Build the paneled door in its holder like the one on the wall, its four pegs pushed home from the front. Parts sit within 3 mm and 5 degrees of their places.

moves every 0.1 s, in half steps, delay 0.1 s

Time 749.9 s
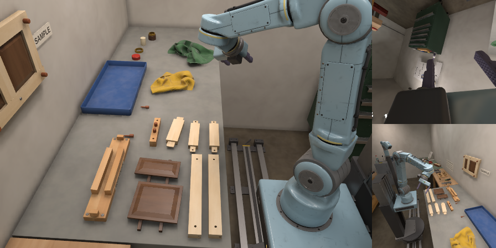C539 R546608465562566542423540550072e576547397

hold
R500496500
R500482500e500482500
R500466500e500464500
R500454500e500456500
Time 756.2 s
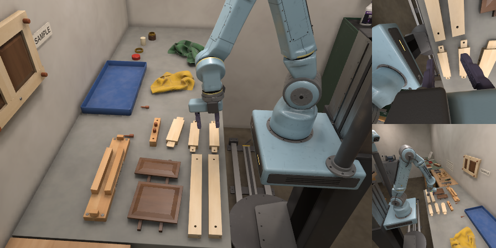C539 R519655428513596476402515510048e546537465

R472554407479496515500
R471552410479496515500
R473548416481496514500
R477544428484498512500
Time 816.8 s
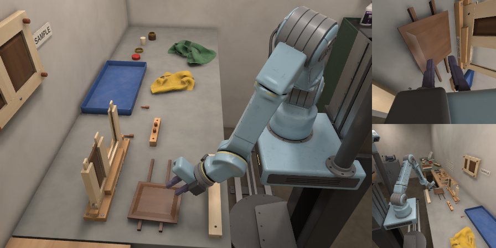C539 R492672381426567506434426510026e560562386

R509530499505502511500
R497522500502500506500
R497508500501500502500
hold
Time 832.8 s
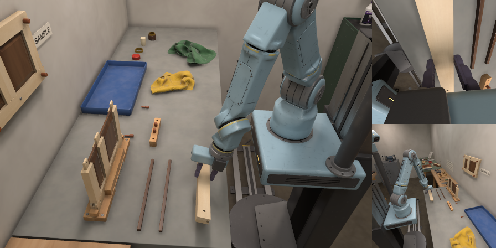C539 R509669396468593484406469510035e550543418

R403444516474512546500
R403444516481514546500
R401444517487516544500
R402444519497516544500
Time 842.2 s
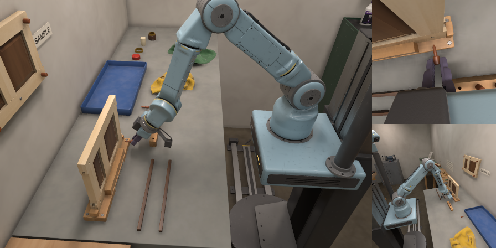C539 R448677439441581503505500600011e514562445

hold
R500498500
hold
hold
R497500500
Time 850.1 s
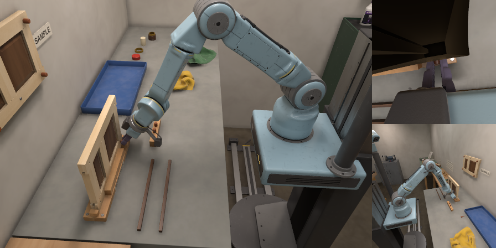C539 R441677440443582503505500600011e513565443

R504500499
hold
R502498499
R499498498500500500513
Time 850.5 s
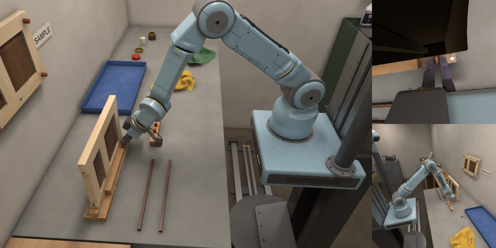C539 R441677440441581503505500600011e513565444

hold
R502496496
R514488495
R527476500
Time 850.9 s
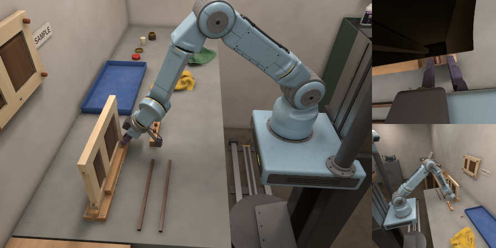C539 R441677439441581503505500600024e514563444

R536476529
R535484561
R527496592
R518502606
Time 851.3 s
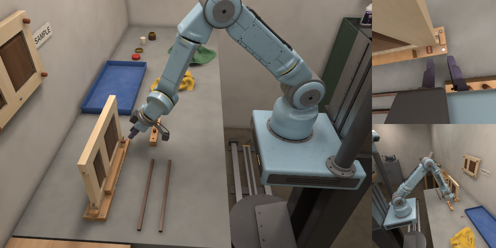C539 R448672448441581503505500600024e517558455

R512506612
R512506612
R511504611
R512504612
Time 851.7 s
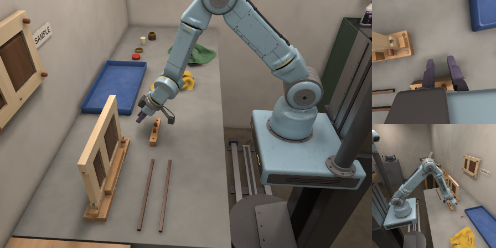C539 R451673472441581503505500600024e519559477

R513506609502498499500
R512506602
R509504587
R507506571
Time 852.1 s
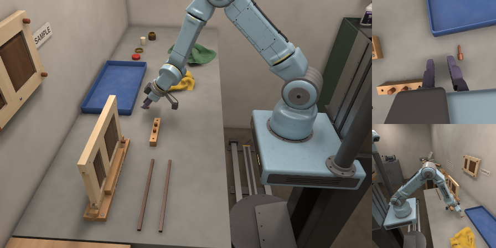C539 R453674492441581503504500600024e523560492

R505516544
R502524516
R501516504
hold
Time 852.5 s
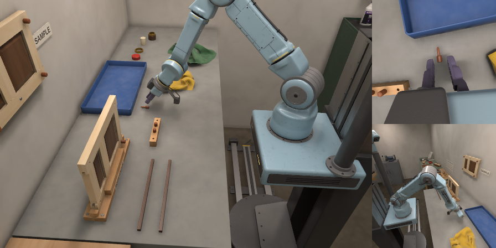C539 R454678502441581502504500600024e525565502

R500500500
hold
hold
hold
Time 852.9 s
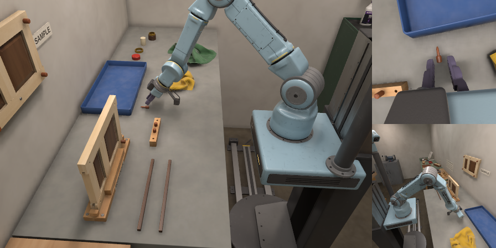C539 R454678503441581502504500600024e525565502

R499508498e500508510
R500516497498502501500e495514511
R502526499
R502532499
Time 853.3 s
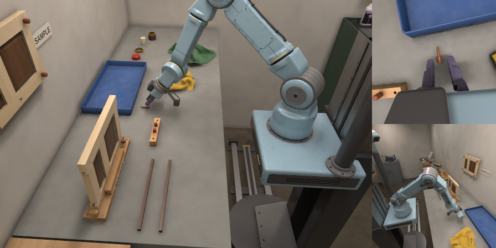C539 R454680502441581503505500600024e524567503

R500526503
R501514504
R501504504
hold
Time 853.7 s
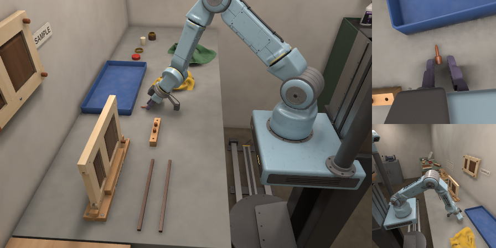C539 R455685503441581502505501600024e522570505

hold
R500500500500500500476
hold
hold
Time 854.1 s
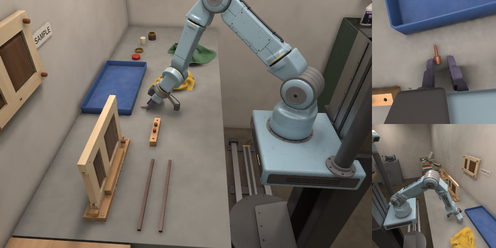C539 R455685503441581502505501600017e522570505

hold
hold
hold
hold
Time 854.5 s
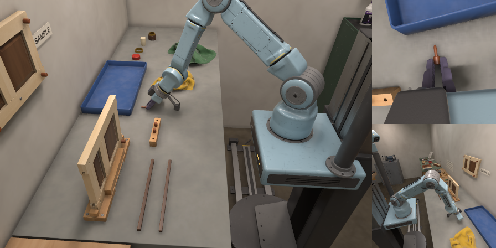C539 R455685503441581503505501600011e522570505

hold
R500482500
R499462496
R500450476
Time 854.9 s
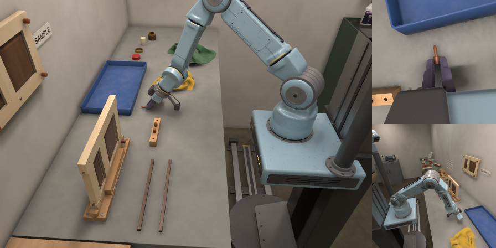C539 R454682503441581503505501600011e524567504

R498450452
R495452425498500501500
R495456408495500504500
R494468396495500506500
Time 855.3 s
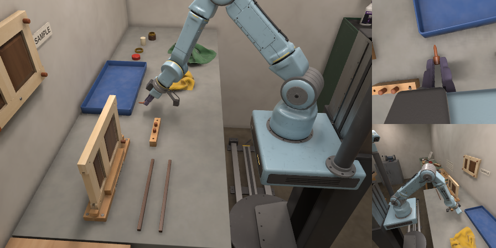C539 R454672491440580502505502600011e525558491

R492480394494500509500
R492488390491500511500
R492496390487500512500
R492498390486498515500
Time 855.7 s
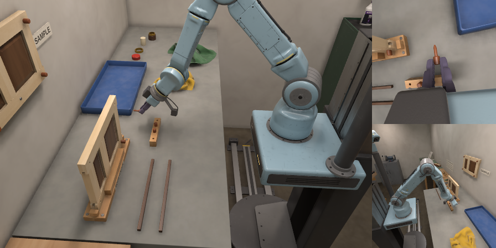C539 R452667467435576497505508600011e522556479

R491500388486498515500e476516470
R491498388485500516500e474520467
R490498391485500516500e472522461
R493498391489500515500e473522453
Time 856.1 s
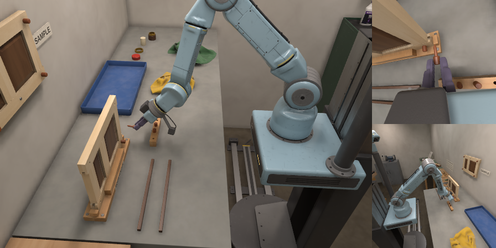C539 R451667443426567489503519598011e517560471

R493496391489500513500e474522444
R493498389491500509500e479518434
R493498391496500505500e485514425
R495502390502500499500
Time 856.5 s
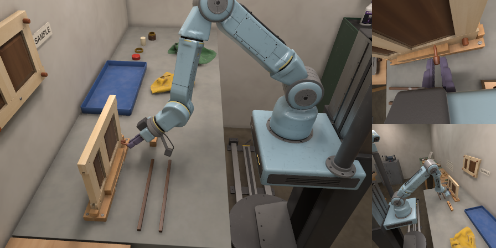C539 R449667419421560485501526597011e512564457

R493502391507500493500
R495508395514500485500
R497514401519500481500e521508386
R498520412519500481500e521516396
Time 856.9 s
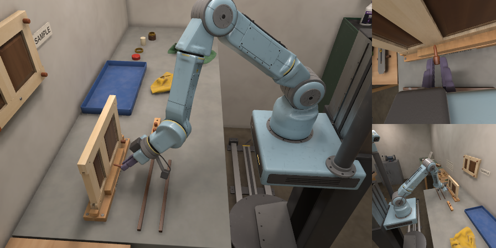C539 R448668396426567490503519598011e515565433

R498524430516500481500e519522410
R497524441514500482500e513526426
R493524443515500484500e502534442
R491526450514500485500
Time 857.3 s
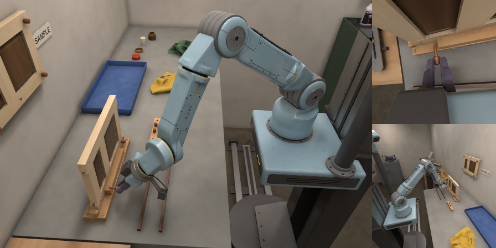C539 R448673381436577498504506600011e517571417

R484518475509502491500
R480510492504500495500
R484504502
hold
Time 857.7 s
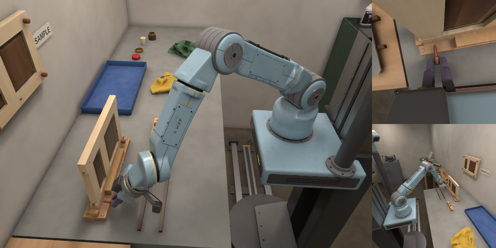C539 R444677375441581503505500600011e514577415

hold
hold
R500502500502502499500
R497502500
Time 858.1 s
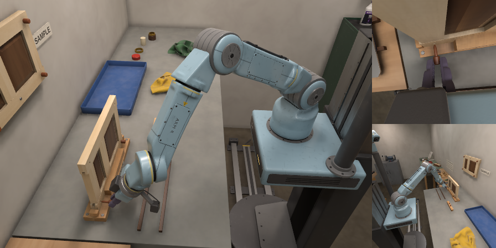C539 R444677376441581503505500600011e514577415

R493502500500502500500
R488500501
R484498502
R480498502
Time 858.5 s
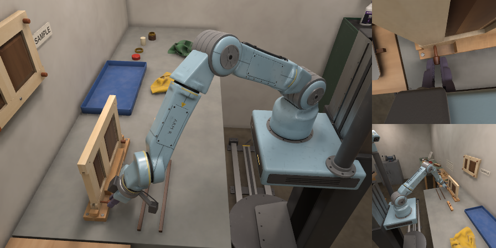C539 R442677375442581504506500600011e513578416

R477500502
R474500502
R472500503
R475500503
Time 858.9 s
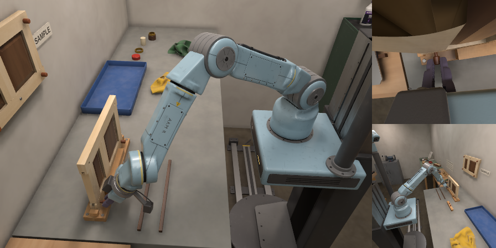C539 R438677376442581504506500600011e511581417

R482500503
hold
hold
R493500500
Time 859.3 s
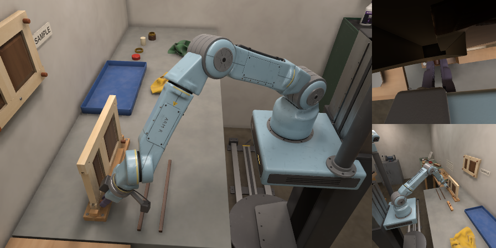C539 R438677376443582504506500600011e510581418

R501500502
R506500501
R506500501
R503500500
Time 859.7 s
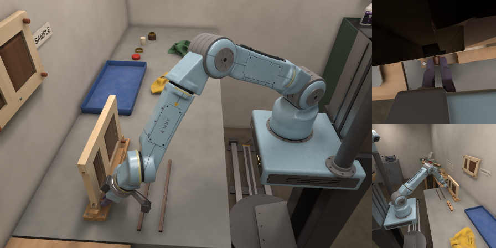C539 R438677376441581503506500600011e511580417

R500500500500500500513
R499500498
R500498497
R512488496
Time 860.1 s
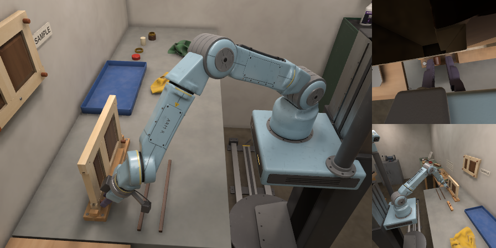C539 R438677376441581503506500600024e511580417

R528476497500502500500
R537474513492510499500
R540480531482520496500
R530490552471530491500
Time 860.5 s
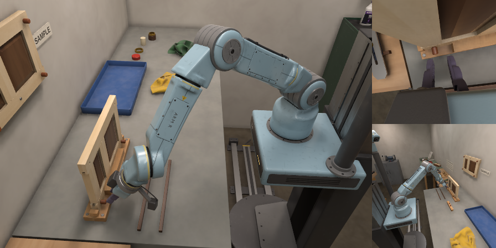C539 R445672378442582503513506599024e516572418

R524496564463536490500
R519500568460538489500
R521500566459538488500
R520498565459538485500
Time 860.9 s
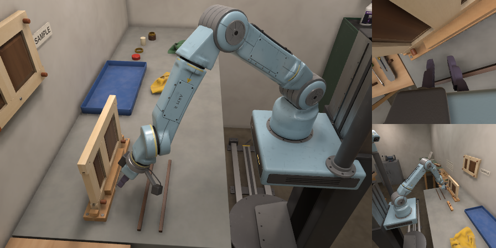C539 R450672392448585494541531586024e518564427

R518498566461538484500
R519500560461536484500e502480553
R519502558460534482500e492486577
R518502559460534479500e482494605
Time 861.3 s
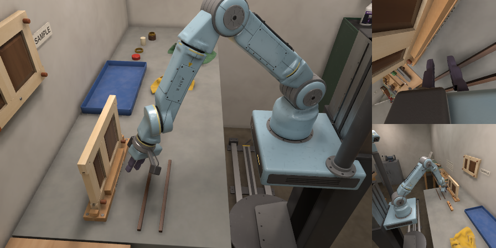C539 R454671405456588481566546559024e518560440

R517500557460536479500
R517498554460534479500
R517498554462534478500
R517500554462536475500e507498561
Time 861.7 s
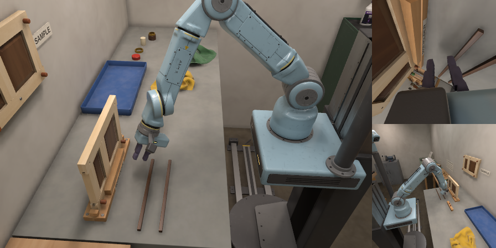C539 R457671418463586466585546524024e516560463

R516498553462536475500e510496545
R517498557462536475500e512496541
R515496558465536476500
R516498560468538476500
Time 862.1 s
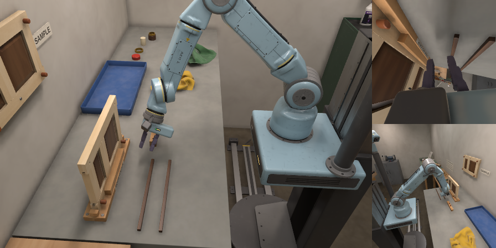C539 R460670430467581452594531488024e518559472

R515498565469540478500
R516496570471544481500
R517496574473546483500
R517496581477550489500
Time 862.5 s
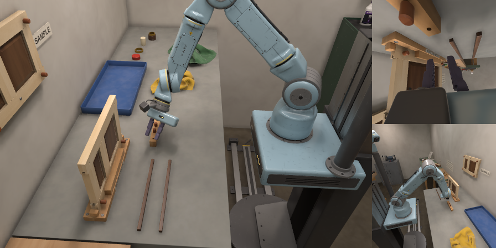C539 R464669445462575447587511453024e522559484

R516498587482552496500
R516496587488550504500
R514496584491548509500
R509498570491544509500
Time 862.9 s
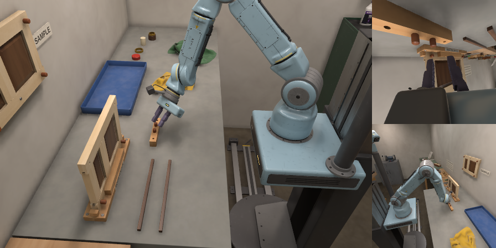C539 R467668464443570457563504423024e527556490

R505504551490534507500
R499512526490524507500
R496516505492516503500
R495512496496508501500
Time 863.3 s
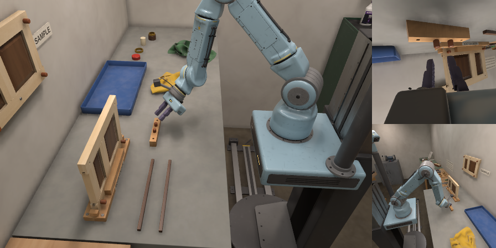C539 R468670470432564465546501411024e525558491

hold
hold
hold
R497506500
R493514500500502500500
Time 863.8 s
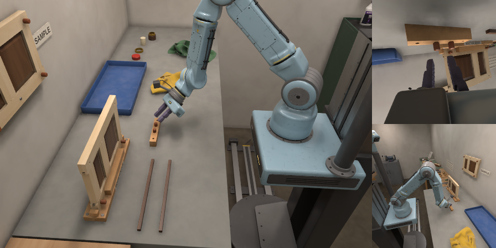C539 R467671470432564465546500411024e524559491

R488524497
R488528494
R494524492
R498512494
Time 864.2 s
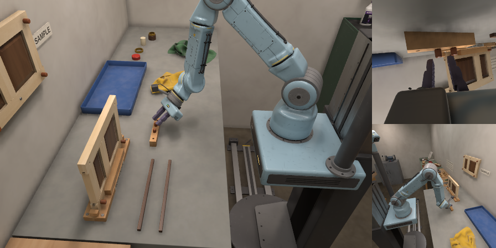C539 R465676469431564466545500411024e520564491

R499504496
hold
R500500500
R500500500500500500476
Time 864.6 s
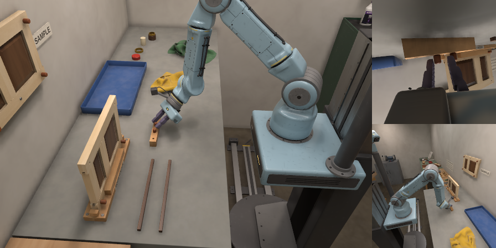C539 R465677469431564466545500411024e519564490

R500500500
R500500500
hold
hold
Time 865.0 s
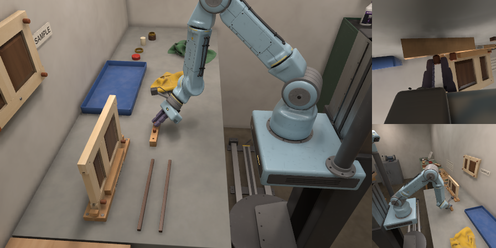C539 R465677468431564466545500411012e519565490

hold
hold
hold
R500490503
R500478503
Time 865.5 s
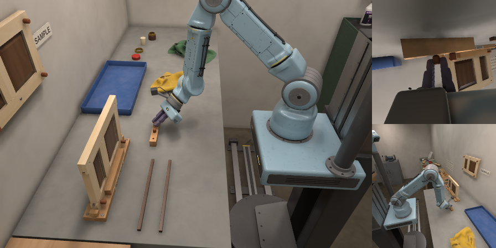C539 R465677468431564465545500411011e519564490

R500468503
R501466502
R501470502507494503500
R499476498515486507500
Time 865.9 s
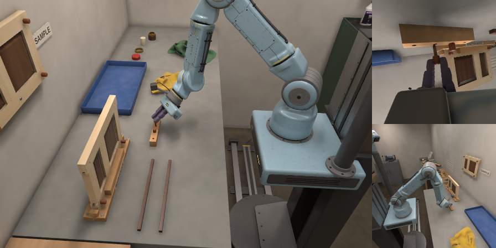C539 R465671469431564466545501411011e524558489

R496478491524476512500e509482486
R493474483531470515500e510480476
R491470477535466517500e510478466
R487470472539464519500e509478459
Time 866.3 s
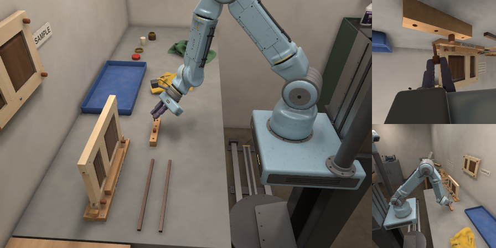C539 R464665466432564465560522423011e526554483

R487470472539462519500
R486470471540462521500
R487470472539464519500
R486470471539462519500
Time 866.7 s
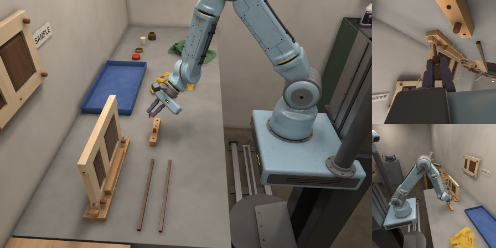C539 R461659460432565465573551454011e528549474

R487470472539462519500
R487470472537464520500
R487470472537464520500
R487470472539462519500
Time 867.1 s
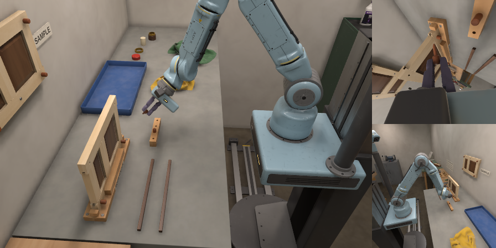C539 R458652454433565464571570492011e531546467

R487470472540462521500
R489470471539464519500
R488470469539462519500
R487470472539462519500
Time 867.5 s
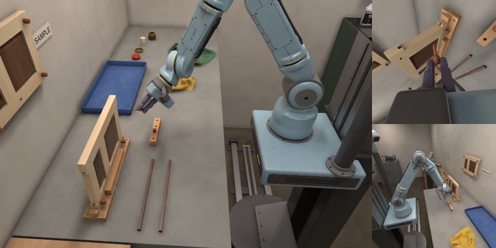C539 R456645447434566464557575533011e535543461

R486470473539464519500
R487470472540464521500
R488474474537464520500
R486476478535466517500
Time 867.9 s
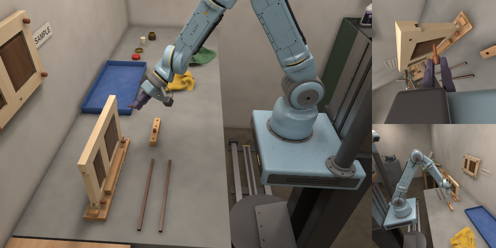C539 R453639441434566465531567567011e538541456

R481486487531470515500
R478498494524476512500
R482502499517482510500
R488500501512488506500
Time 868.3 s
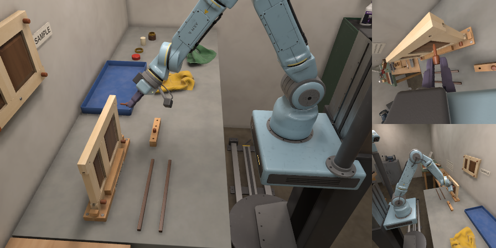C539 R449637439434567465509553584011e537541454

R496500501
R497502500
R500502500500500500500
R500500500
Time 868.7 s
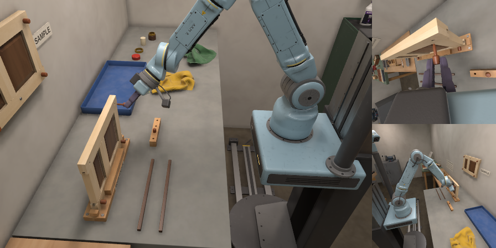C539 R448637439434567465504550587011e537542454

Re500500507
R496500501
R493500500498500501500
R490500500
